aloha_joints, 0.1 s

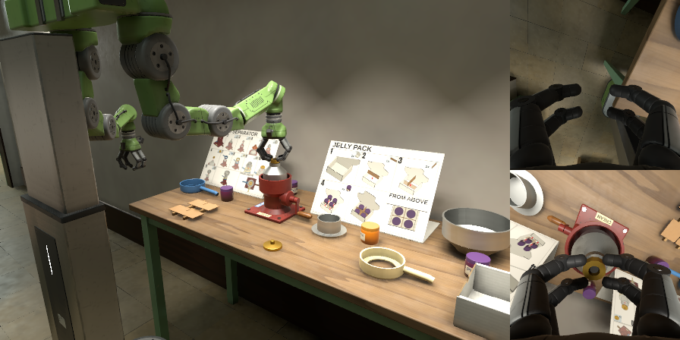R joints 1 11 60 37 52 -137 -65, 587 -205 991, 0 0 -100, -44 90 0, 20, tips 19 -18 130, 18 18 131, -18 17 130, -18 -18 131. L joints 42 -21 75 44 42 -121 105, 383 467 899, 0 0 -100, 26 -97 0, 36, tips 19 26 131, 18 -26 131, -18 -26 131, -18 26 131. Torso joints 786. Base. Camera -489 -1032 1344, 73 63 -27, 65 -76 -3
[0.730, -0.366, 1.312, 0.761, 0.729, -2.116, 1.831, 0.28, 0.019, 0.026, 0.131, 0.018, -0.026, 0.131, -0.018, -0.026, 0.131, -0.018, 0.026, 0.131, 0.014, 0.193, 1.040, 0.646, 0.904, -2.393, -1.141, 0.16, 0.019, -0.018, 0.130, 0.018, 0.018, 0.131, -0.018, 0.017, 0.130, -0.018, -0.018, 0.131, 0.786, 0.000, 0.000, 0.000]

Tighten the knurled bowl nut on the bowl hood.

[0.730, -0.366, 1.312, 0.761, 0.729, -2.115, 1.831, 0.28, 0.019, 0.026, 0.130, 0.018, -0.026, 0.131, -0.018, -0.026, 0.131, -0.018, 0.026, 0.131, 0.013, 0.211, 0.969, 0.726, 0.941, -2.444, -1.600, 0.16, 0.019, -0.018, 0.130, 0.018, 0.018, 0.131, -0.018, 0.017, 0.130, -0.018, -0.017, 0.131, 0.786, 0.000, 0.000, 0.000]
